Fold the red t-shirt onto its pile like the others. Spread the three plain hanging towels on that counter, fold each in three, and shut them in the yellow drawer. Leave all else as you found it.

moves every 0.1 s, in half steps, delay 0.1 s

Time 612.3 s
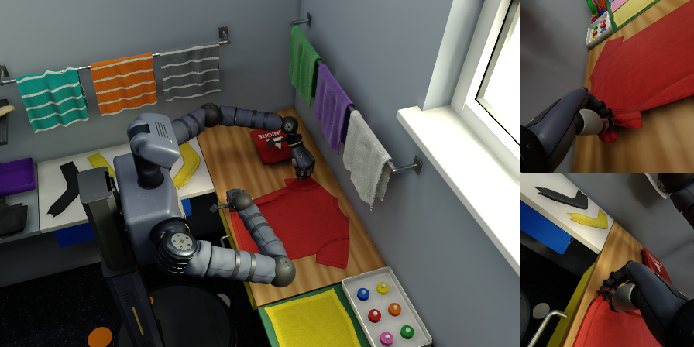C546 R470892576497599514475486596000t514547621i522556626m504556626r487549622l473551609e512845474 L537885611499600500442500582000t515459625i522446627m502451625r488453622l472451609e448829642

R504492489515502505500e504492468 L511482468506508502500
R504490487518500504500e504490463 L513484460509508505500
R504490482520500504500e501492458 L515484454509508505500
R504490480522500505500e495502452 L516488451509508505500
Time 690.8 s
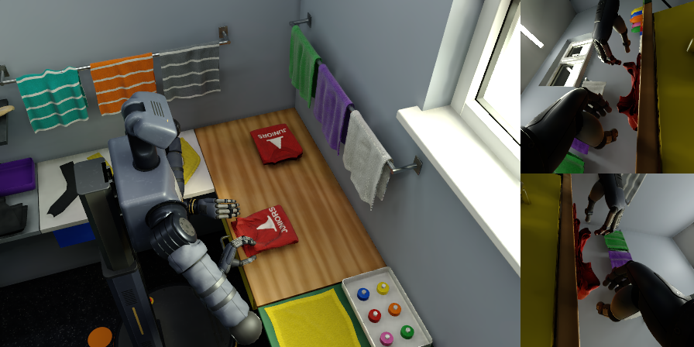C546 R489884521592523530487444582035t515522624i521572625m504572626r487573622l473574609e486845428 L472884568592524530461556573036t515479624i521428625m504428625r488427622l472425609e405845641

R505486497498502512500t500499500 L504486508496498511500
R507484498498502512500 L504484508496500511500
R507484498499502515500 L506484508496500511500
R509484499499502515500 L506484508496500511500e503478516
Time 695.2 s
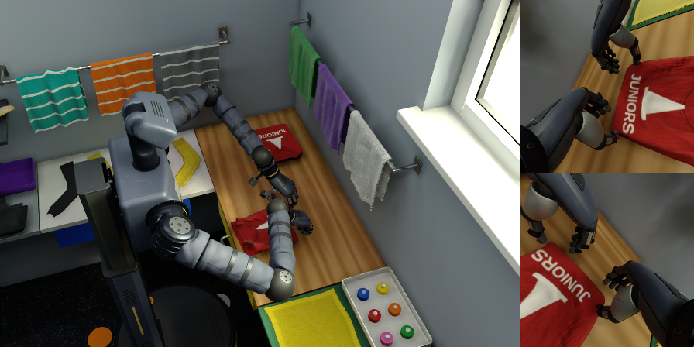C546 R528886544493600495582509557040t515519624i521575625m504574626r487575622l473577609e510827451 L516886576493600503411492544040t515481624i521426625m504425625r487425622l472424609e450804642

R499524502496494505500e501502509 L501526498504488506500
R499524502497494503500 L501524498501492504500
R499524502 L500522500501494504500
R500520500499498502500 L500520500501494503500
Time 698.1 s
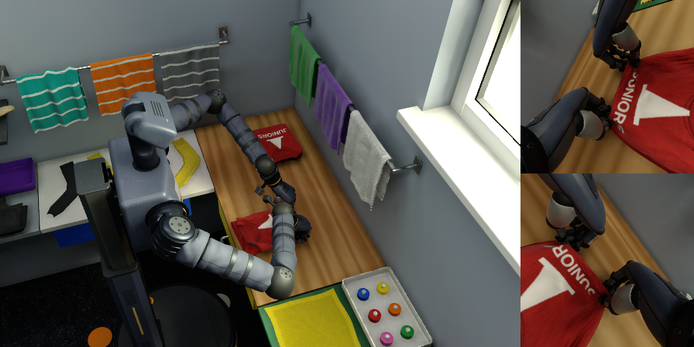C546 R527894544488599491577515562004t515537624i520556625m504555626r487549622l472551609e510828454 L517894576486599505407485533000t515455621i522443625m504451623r487449622l473447610e453809638

Rt500506498i500496499 L500502500t502493498i499510497m500500501
Rt500505499 Lt502498500i499508498m500499501
R500504500t500504499i500496499 Lt501500500i499507498
Rm500497499 Lt501501501i499506498m500499501l500501500
Rt500504499i500497499 L500502500t501502501m500498501r500501500
Lt501502501i500504499
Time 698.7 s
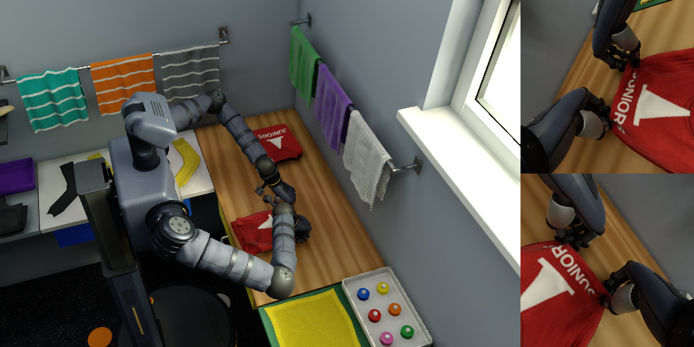C546 R527894544488599491577515561005t516535625i521556626m504554626r487548622l472550609e510828454 L517894576486599505407485533000t515458623i521444626m504450624r487452622l472450610e453809638

R501504498 L500502500t500502501m500498501
Rt499503499 Lt500502501
L500504500t500502501
R498504499
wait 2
Rt500509498i500495498m500496498 Lt501496499i499505499m500501501
Rt501521493i499488496m500493497 Lt502484494i499512496m500504499
Rt503534484i498481492m501489495 Lt504471485i498519491m501508496r500501500l500501500
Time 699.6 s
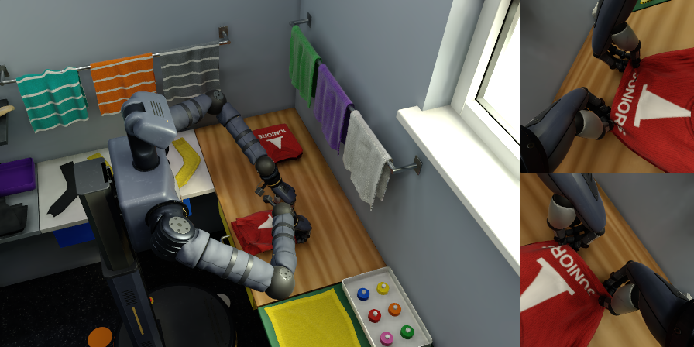C546 R527894544488599491577515561005t516535625i521556626m504554626r487548622l472550609e510828454 L517894576486599505407485533000t515459624i521445626m504449624r487452622l472450610e454809638

Rt505540478i498477489m501487493 Lt506464479i498523489m501509495
R501506498r500499500l500499500
Lt505470482i493520490
Rt505540478i500477489m503487493 Li495522489
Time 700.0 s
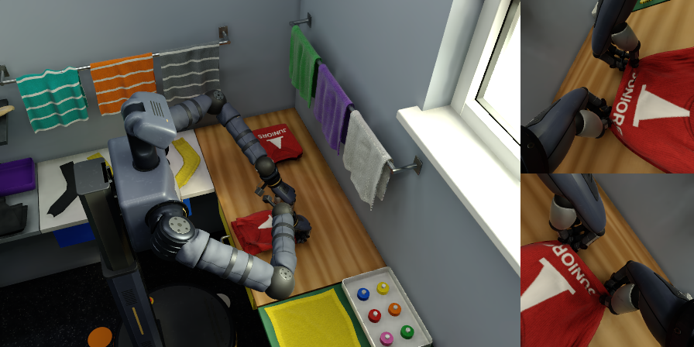C546 R527894544488599491577515562002t515537624i520555626m502554626r487548622l472550609e510828454 L517895576486599505407485533000t514452621i524446626m504452624r487453622l472451610e454810638

Rt505540478 Li496523489
Rm503486493
Lm501508496
R501502498
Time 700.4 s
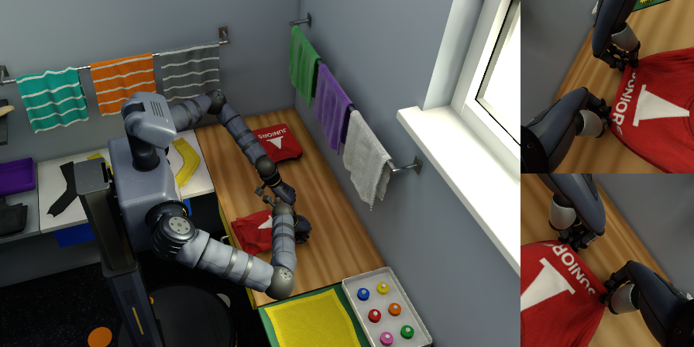C546 R527894544488599491577515562002t516538624i520555626m504554626r487548622l472549609e510828454 L517895576486599505407485533000t513452621i523446626m504452624r487453622l472451610e454810638

R499498497501500498500 L499494502499500497500
R499492497503502497500 L497488501497500495500
R497488497506502496500 L497484501496502494500
R497484497506502496500 L496482501494502494500
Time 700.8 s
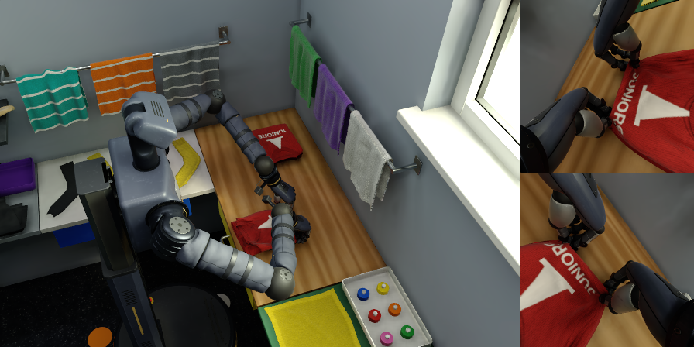C546 R527893544489599492578514561002t516538624i520555626m506554626r487547622l472549609e510828453 L517893576487599504407487533000t514452621i523446626m506451624r487453622l472451610e452809639

R497480497506502494500 L496480501494500492500
R498478499507502492500 L497478503495500490500
R500476500505500491500 L498476506497500491500
R503474505506496489500 L499474508499498489500
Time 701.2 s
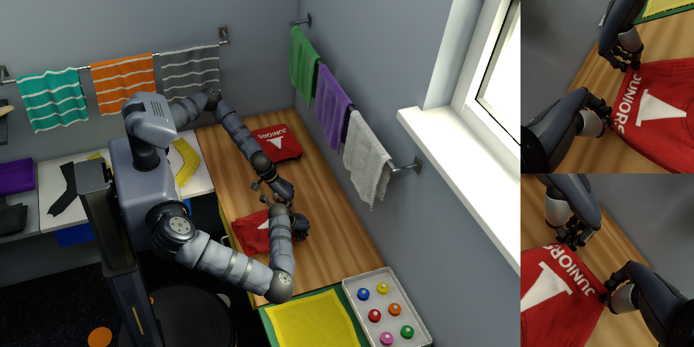C546 R527889544494600497579507561002t516538624i520555626m506554626r487547622l472549609e509828450 L516889576494600500406494534000t514452621i523446626m506451624r487453622l472451610e448809642

R508470513508494484500 L500470513504494487500
R516468522508494482500 L503468518507494485500m499509495e480494515
R519466532508492482500 L504468527508492484500e478492516
R523468537508490482500 L506468532508490484500e476496515
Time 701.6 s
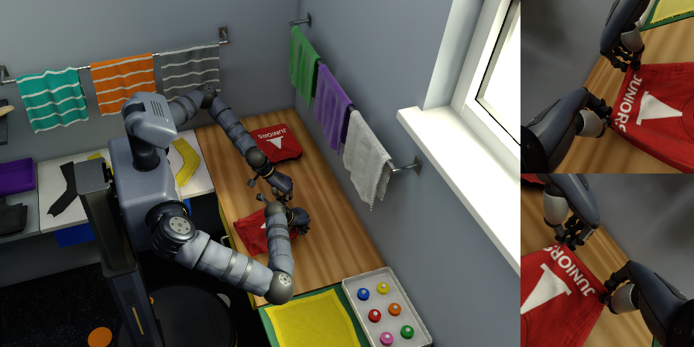C546 R529883547505600502577495564002t516538624i520555626m506554626r487547622l472549609e509827449 L517882579503600502405502531000t514452621i523445626m505451624r487453622l472451610e444808645

R527472540510490482500 L508470532507488485500e478496514
R526474542512488483500e507494517 L508474534508486488500t507471482i496524489
R528476547514486484500e506494521 L509476537508484488500
R531478553513486485500 L508478539508484490500i496525488
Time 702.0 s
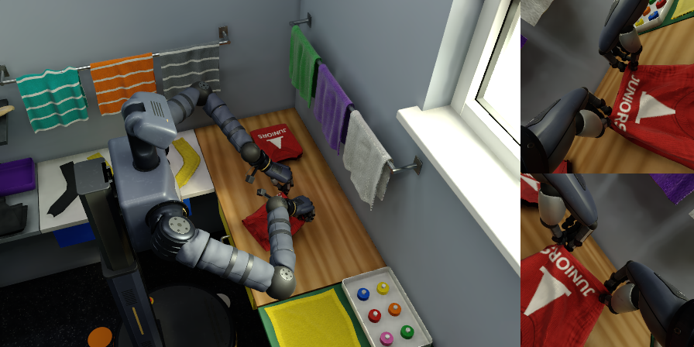C546 R535876556518598510570480569002t517538624i520556626m506555627r487547622l472549609e511826453 L519876586514599509403512523000t513452621i523445626m502453624r487453622l472451610e440807648

R532480557513486485500 L509482543508482490500
R530484561513486485500 L508484545508482490500
R528488560513486485500 L508488547509482492500
R526492561513486487500 L506492546509482492500
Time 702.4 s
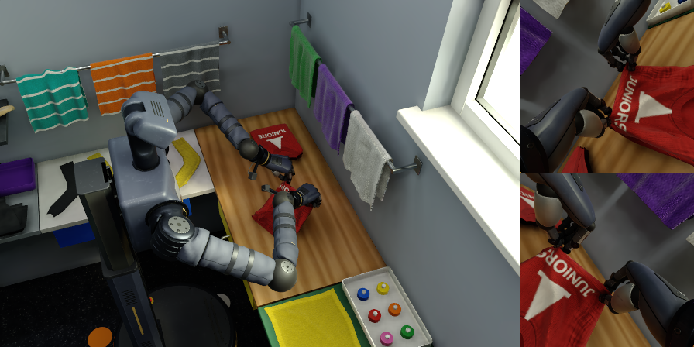C546 R542872569527594522559466573002t517539624i520556626m506555627r487547622l472549609e512826460 L521871596521596517402519510000t513452621i523445626m502453624r487453622l472451610e436807650

R526494561511484493500 L504494544506482494500
R523496563509484497500e507490549 L504496546505482497500
R521496564509484497500 L504496546504482499500
R517498563509484497500 L504496546504482499500e497492503
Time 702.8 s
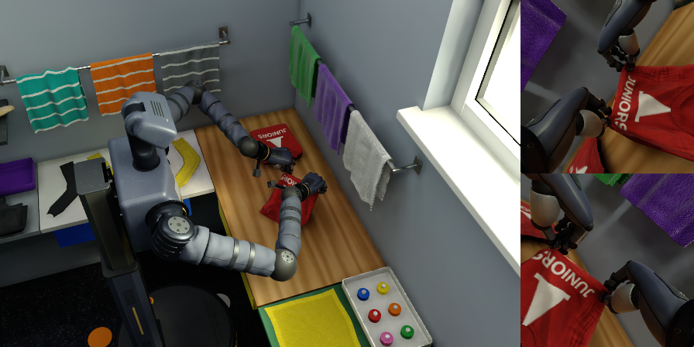C546 R548870583529590533548456576001t517539624i520556626m506555627r487547622l472549609e513826469 L522870606521595525403523498000t513452621i523445626m502453624r487453622l472451610e434808651

R516496560507484498500 L501496542504484499500
R513498557507486498500 L499498540503486497500
R511498554507488498500 L498500537503486499500
R509500549505490497500 L499500535504486499500
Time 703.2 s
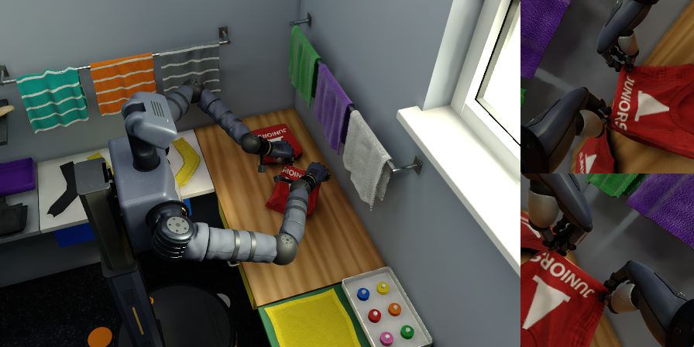C546 R551869597526587541537451579001t517539624i520556626m506555627r487547622l472549609e513823481 L523869616519594530404524486000t513452621i523445626m502453624r487453622l472451610e432807651

R510498546505490497500 L500498532503488499500
R507500536504492499500 L498500525503492499500
R504498518i500475488 L498500512502496501500
hold
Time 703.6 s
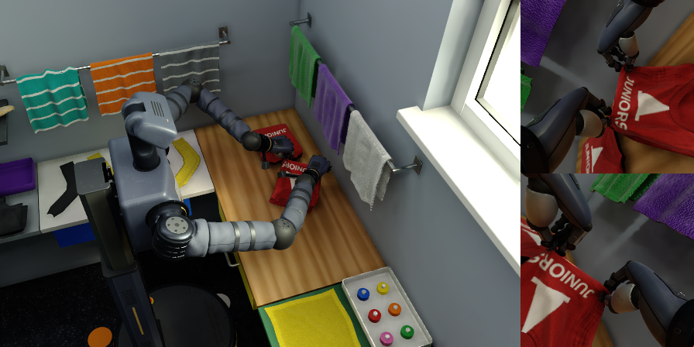C546 R553869608524585546531448580001t518539624i520556626m506555627r487547622l472549609e512820492 L523869623517593533406525478000t513452621i523445626m502453624r487453622l472451610e431807652

R501498498 L501498498
hold
hold
hold
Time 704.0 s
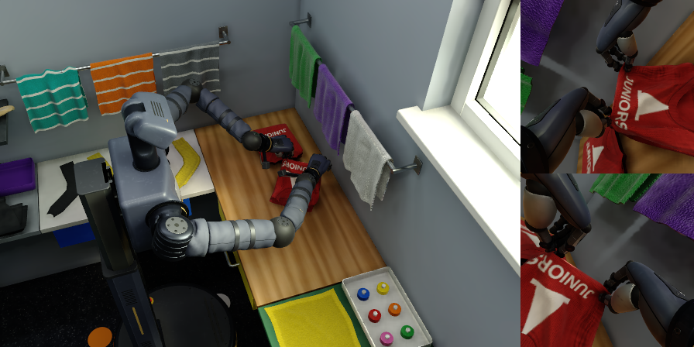C546 R553869608524585547531448580001t518539624i520556626m506555627r487547622l472549609e511820493 L523869624516593534406525478000t513452621i523445626m502453624r487453622l472451610e431807652

hold
hold
hold
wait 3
R496500499 L494500498 B502500500
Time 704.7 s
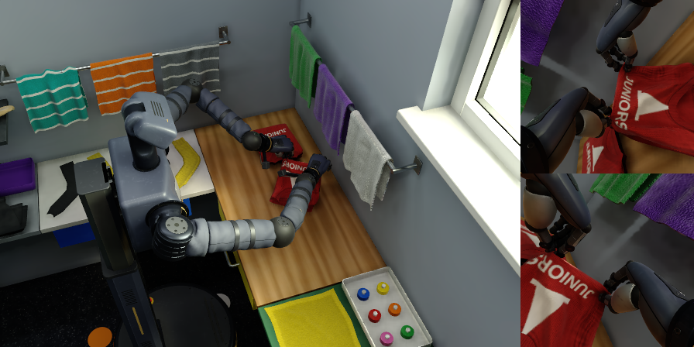C546 R553869608524585547531448580001t518539624i520556626m506555627r487547622l472549609e511820493 L523869624516593534406525478000t513452621i523445626m502453624r487453622l472451610e431807652

R489500496 L489500496 B505500500
R484500492 L483500494 B509500500
R482500492 L479500493 B511500500
R479502493 L477500492 B512500500
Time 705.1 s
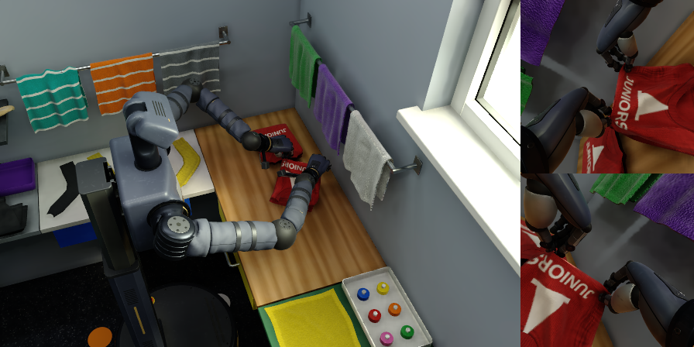C546 R552869608524585547531448580001t518539624i520556626m506555627r487547622l472549609e513822491 L522869624517593534406525478000t513452621i523445626m502453624r487453622l472451610e432807653

R479502493 L477500494e491496503 B512500500
R479498493 L478500495e492492504 B511500500
R483498494 L483500494 B509500500
R491498497 L489500496 B505500500
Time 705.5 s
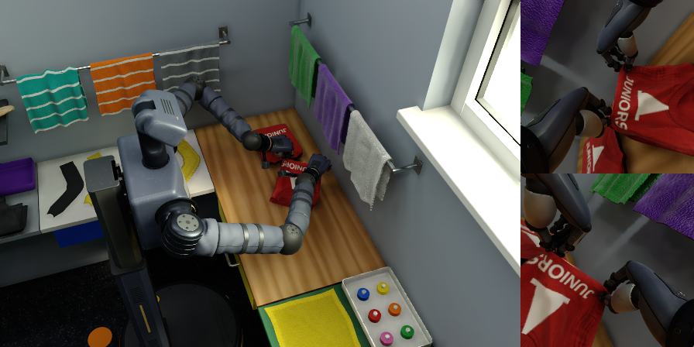C546 R553869608524585547531448580001t518539624i520556626m506555627r487547622l472549609e518825489 L523869624517593534406525478000t513452621i523445626m502453624r487453622l472451610e434807656

hold
R499498497 L499498497
R499498496 B500500502
R503500497 L503500499 B500500503
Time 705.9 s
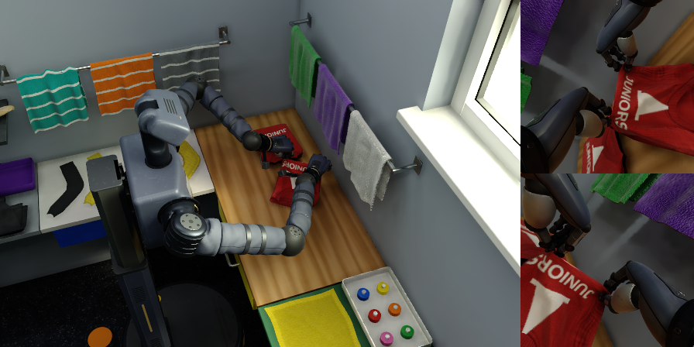C546 R553869608524585547531448580001t518539624i520556626m506555627r487547622l472549609e519826489 L523869624516593534406525478000t513452621i523445626m502453624r487453622l472451610e435807656

R505502497 L503500499 B500500504
R504500495 L504500495 B500500505
R503498492500502500500 L504500493501502498500 B500500507
R505498491 L505500493 B500500508
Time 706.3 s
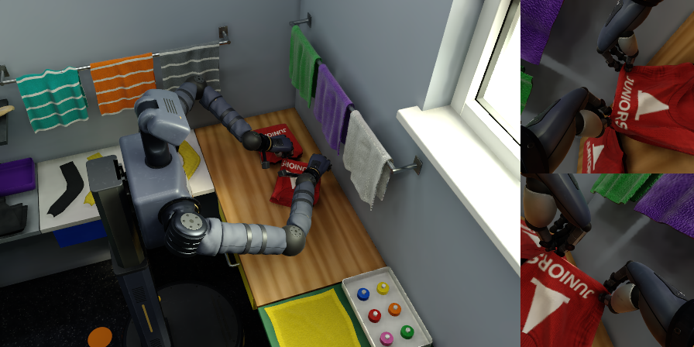C546 R552869609523585547530448580001t518539624i520556626m506555627r487547622l472549609e520826489 L522869624516593534406525477000t513452621i523445626m502453624r487453622l472451610e434807656

R507500487500502500500 L505500491500502500500 B500500509
R510500484500504500500 L510500489500504500500 B500500510
R511500483 L514500486500504500500 B500500510
R511500483500504500500 L512498485500504500500 B500500511
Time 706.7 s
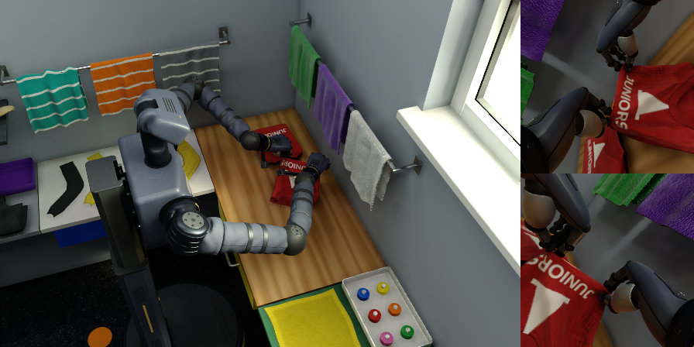C546 R552869610523585547530448580001t518539624i520556626m506555627r487547622l472549609e521826490 L521869625516593534406525476000t513452621i523445626m502453624r487453622l472451610e432807656

R514500480 L513498484500504500500 B500500512
R513500477500504500500 L516500482500504500500 B500500514
R514498476500506500500 L516500481500506500500 B500500514
R515500474500506500500e505500478 L517500479500506500500 B500500515
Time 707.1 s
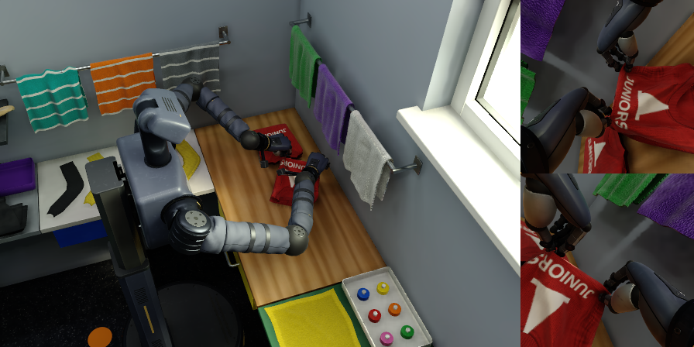C546 R551869611523585547529448580001t518539624i520556626m506555627r487547622l472549609e522827490 L521869626516593534406525476000t513452621i523445626m502453624r487453622l472451610e431808656

R518500473500506500500 L520500480500506500500 B500500516
R519500471500506500500 L521498479500506500500 B500500517
R519500469500506500500 L521498474500506500500 B500500518
R520500467500506500500 L523500475500506500500e527496491 B500500518
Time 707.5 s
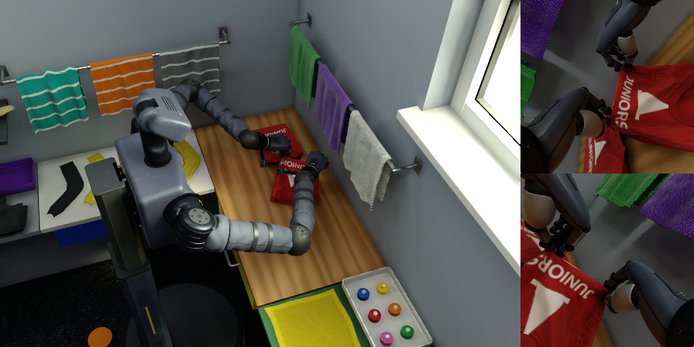C546 R551869612523585547529448580001t518539624i520556626m506555627r487547622l472549609e525828491 L520869627516593534406525476000t513452621i523445626m502453624r487453622l472451610e429809655

R521500466500506500500 L524500474500506500500 B500500519
R523500464500508500500 L526498471500508500500 B500500520
R522498464500508500500 L525500470500508500500 B500500521
R523500462500508500500 L525500471500508500500 B500500521
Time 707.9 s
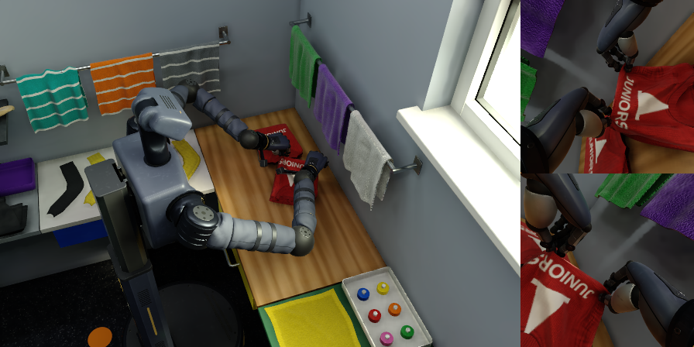C546 R550869613522585547528448581001t518539624i520556626m506555627r487547622l472549609e527829491 L519869627515593534406525475000t513452621i523445626m502453624r487453622l472451610e427809654

R526500459500508500500 L527500469500508500500 B500500521
R527498458500508500500 L531500467500508500500 B500500522
R526500458500508500500 L531498465500508500500e532498487 B500500523
R527500458500508500500 L531498467500508500500e532496487 B500500523
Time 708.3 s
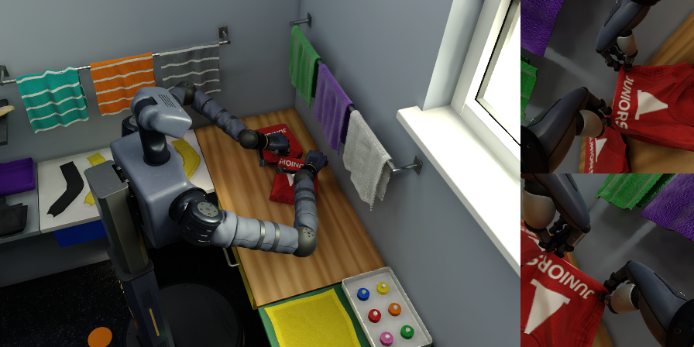C546 R550869613522585547528448581001t518539624i520556626m506555627r487547622l472549609e529830491 L519869628515593534407525474000t513452621i523445626m502453624r487453622l472451610e425810652

R529500457500510500500 L531498468499510497500e531498487 B500500523
R528500456500510500500 L531500466500510500500 B500500523
R527500456500508500500 L531500463500508500500 B500500524
R529500454500508500500e504496461 L532500464500508500500 B500500524
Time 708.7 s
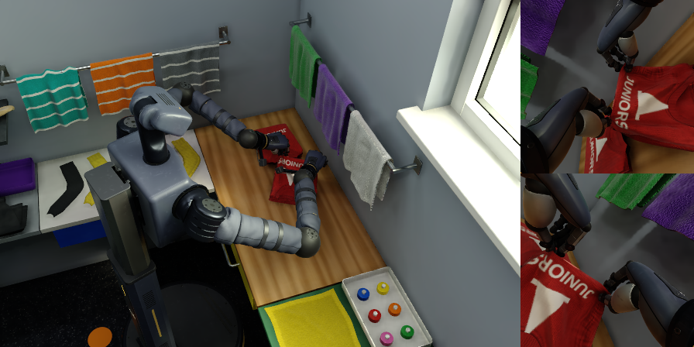C546 R549869614522585548528448581001t518539624i520556626m506555627r487547622l472549609e532831491 L518869628515593534407525474000t513452621i523445626m502453624r487453622l472451610e423810650

R529500454500510500500e504496460 L533500465500510500500 B500500525
R529500454500510500500e502498460 L533498465500510500500 B500500525
R530500455500510500500e500500460 L534498463500510500500 B500500525
R531500453500510500500e500498457 L536500462501510498500 B500500524
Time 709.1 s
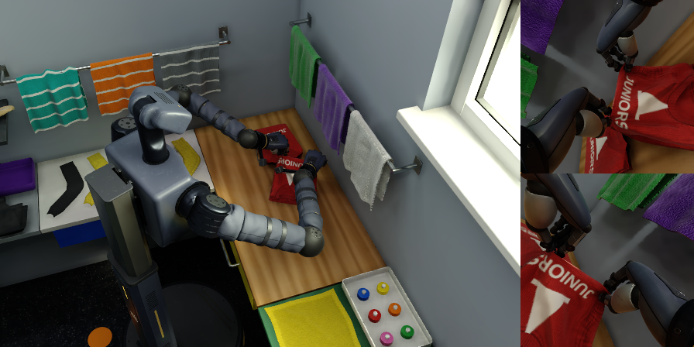C546 R549869614521585548527448581001t518539624i520556626m506555627r487547622l472549609e535830492 L518869629515593534407525473000t513452621i523445626m502453624r487453622l472451610e420811647

R530500452500510500500 L535500462500510497500 B500500524
R531498453500510500500 L534500464499510499500 B500500524
R529500453500510500500 L535500464500510500500 B500500524
R530500454500510500500 L533500462500510500500 B500500524
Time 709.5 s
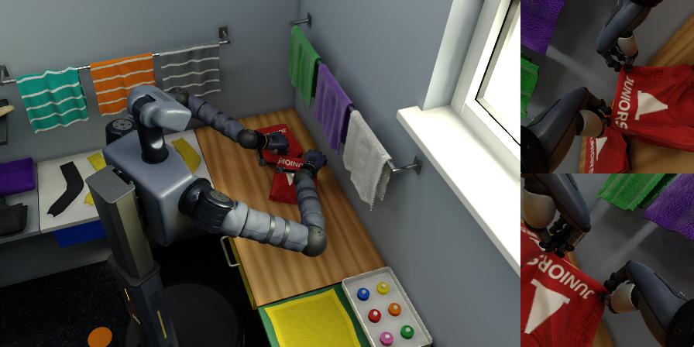C546 R549869614521585548527448581001t518539624i520556626m506555627r487547622l472549609e537830492 L518869629515593534407525473000t513452621i523445626m502453624r487453622l472451610e418811644

R530500453500510500500 L534500463500510500500e533496483 B500500524
R529498455500508500500 L533500465500510500500 B500500524
R529500454499508498500 L532500464500510500500 B500500524
R530500454499510498500 L533500465500510500500 B500500523
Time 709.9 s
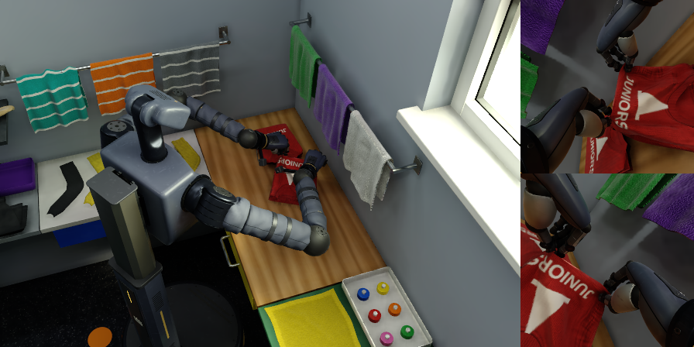C546 R549869614521585548527448581001t518539624i520556626m506555627r487547622l472549609e539829492 L518869629515593534407525474000t513452621i523445626m502453624r487453622l472451610e417811641

R529502453500510500500 L534498465500508500500 B500500522
R528498455500510500500 L533500464500508500500 B500500522
R528500457500508500500e502486463 L531500464500510500500e528498484 B500500522
R527500458500508500500e501484464 L528500467500510500500e527496486 B500500521
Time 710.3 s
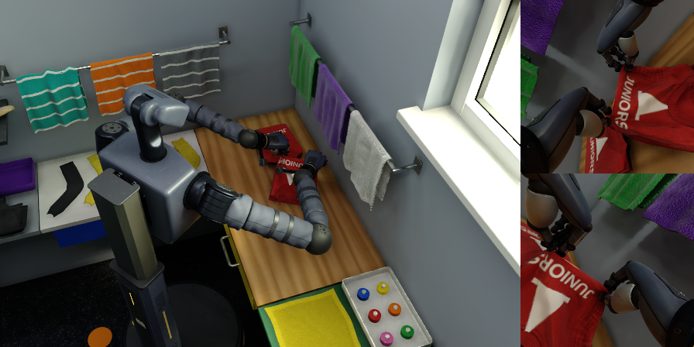C546 R549869614522585547527448581001t518539624i520556626m506555627r487547622l472549609e541828492 L518869628515593534407525473000t513452621i523445626m502453624r487453622l472451610e415812637

R527500459500510500500e500486466 L530500469499508498500e526498484 B500500520
R526498460500508500500 L529500468499508498500 B500500520
R524500460500508500500 L528498470500508500500 B500500519
R523500462500508500500 L528498470500508500500 B500500518
